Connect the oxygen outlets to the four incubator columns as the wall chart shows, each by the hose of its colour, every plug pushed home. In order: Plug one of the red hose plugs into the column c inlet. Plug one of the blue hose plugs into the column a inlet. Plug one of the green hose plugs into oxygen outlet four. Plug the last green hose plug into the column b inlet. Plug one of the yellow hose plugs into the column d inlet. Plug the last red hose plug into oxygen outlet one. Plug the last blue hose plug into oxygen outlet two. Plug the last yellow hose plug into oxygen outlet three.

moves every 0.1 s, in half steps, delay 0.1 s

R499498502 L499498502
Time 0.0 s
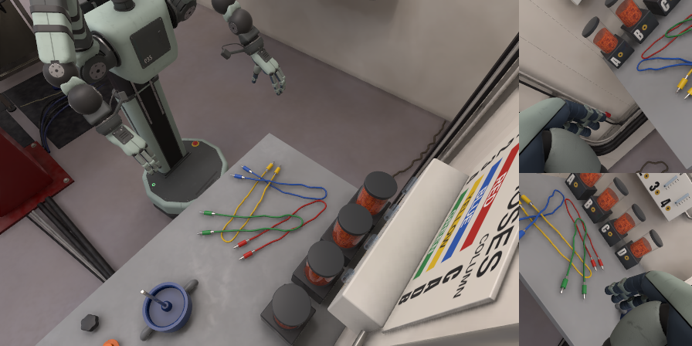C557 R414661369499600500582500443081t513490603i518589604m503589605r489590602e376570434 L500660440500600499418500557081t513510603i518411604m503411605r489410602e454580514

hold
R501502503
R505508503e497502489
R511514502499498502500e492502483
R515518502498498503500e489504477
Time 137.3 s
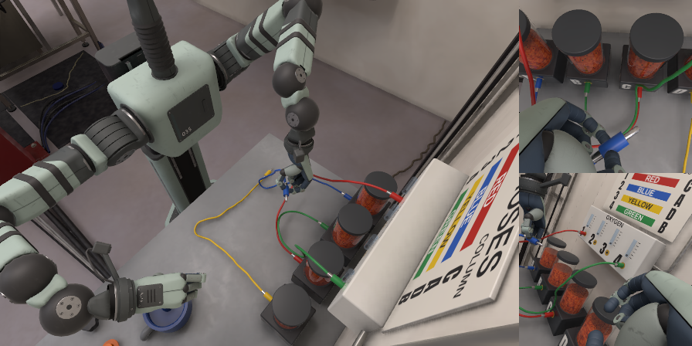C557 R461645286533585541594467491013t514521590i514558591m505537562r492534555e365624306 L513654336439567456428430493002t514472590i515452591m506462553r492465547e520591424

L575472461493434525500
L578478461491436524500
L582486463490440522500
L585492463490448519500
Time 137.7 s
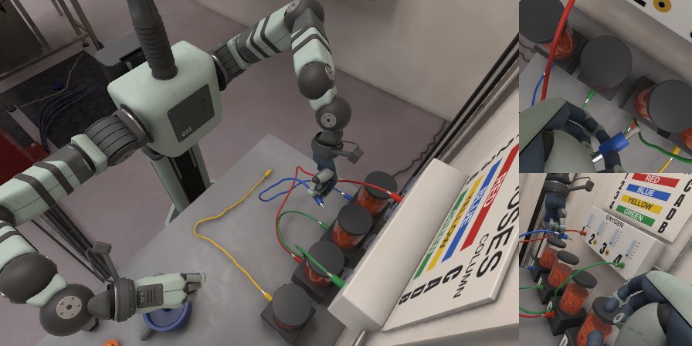C557 R461645286533585541594467491013t514521590i514558591m505537562r492534555e365624306 L530648327456554428452418467002t514472590i515452591m506462553r492465547e522596419

L583500464491458514500
L574504469492468509500
L555504481494480505500
L533502489496490501500
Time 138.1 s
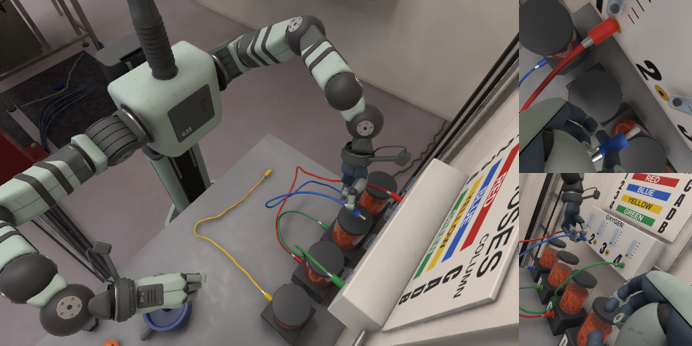C557 R461645286533585541594467491013t514521590i514558591m505537562r492534555e365624306 L548649319474546415471413461002t514472590i515452591m506462553r492465547e521602411

L516500497497496500500
hold
hold
hold
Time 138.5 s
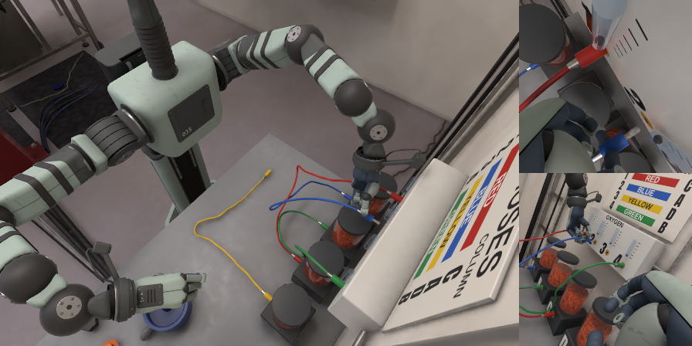C557 R461645286533585541594467491013t514521590i514558591m505537562r492534555e365624306 L551649317476545414472412462002t514472590i515452591m506462553r492465547e521603409

hold
hold
L498500507
hold
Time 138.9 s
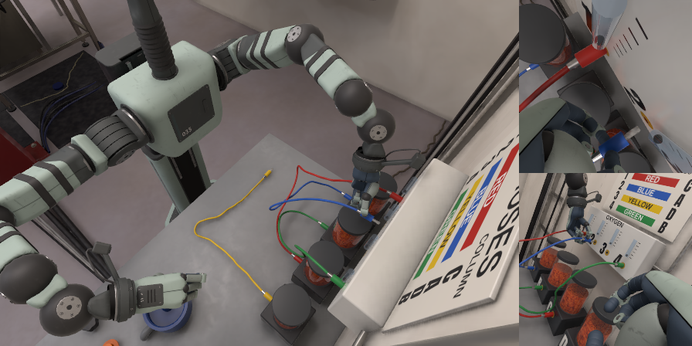C557 R461645286533585541594467491013t514521590i514558591m505537562r492534555e365624306 L551649317476545414472412462002t514472590i515452591m506462553r492465547e521603410

hold
hold
hold
hold
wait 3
